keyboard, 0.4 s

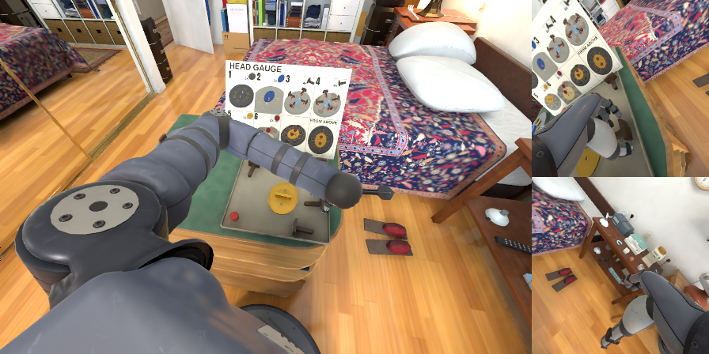R 476 260 163, 0 100 0, 97 0 23, 96, tips 15 -12 123, 21 106 124, 4 106 125, -13 107 122, -28 104 102. L 171 526 343, 0 100 0, -5 0 -100, 33, tips 15 -14 125, 15 -80 125, 6 -44 74, -10 -40 66, -22 -39 59. Base. Camera 553, 0 77 64, 100 0 0

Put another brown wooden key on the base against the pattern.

L> x10 thumb 0 -7 0 index 0 9 0
